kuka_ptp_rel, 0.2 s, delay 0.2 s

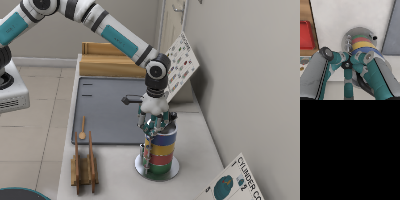R joints 43 37 82 0 61 -57, 510 -420 221, 0 1 -100, 97 24 0, 19, tips 0 -18 145, 12 -2 144, 6 12 145, -15 14 146, -17 -15 145. Torso joints 697. Base. Camera -70 -1286 997, 46 71 -53, 87 -49 9

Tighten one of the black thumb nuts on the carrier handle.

PTP_REL {A1 -0.12, A2 -0.24, A3 0.50, A4 -0.38, A5 -0.58, A6 -1.73}
GRIP(20.0)
SET_thumb({thumb_x 0.0, thumb_y -0.9, thumb_z -0.1})
SET_index({index_x 1.8, index_y 0.0, index_z -0.5})
SET_middle({middle_x 1.4, middle_y 0.3, middle_z -0.8})
SET_ring({ring_x 0.1, ring_y 1.5, ring_z -0.1})
SET_little({little_x -1.6, little_y 0.2, little_z -0.8})
